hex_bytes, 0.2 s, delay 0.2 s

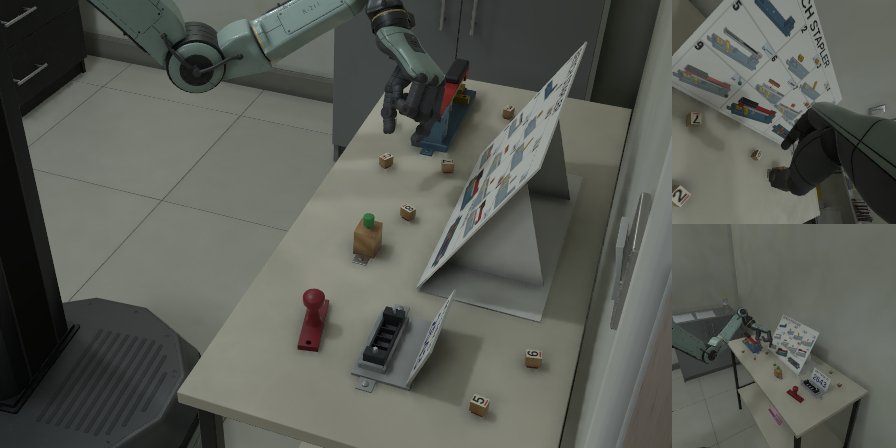R 129 775 1310, -24 90 -36, 71 -10 -70, 23, tips 19 27 149, 20 86 150, 8 53 89, -13 49 79. Base. Camera 911, 1 60 80, 100 -2 0

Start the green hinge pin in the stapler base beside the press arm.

64790095487A6F288ECD0800800800800800800800800800800800800800800800
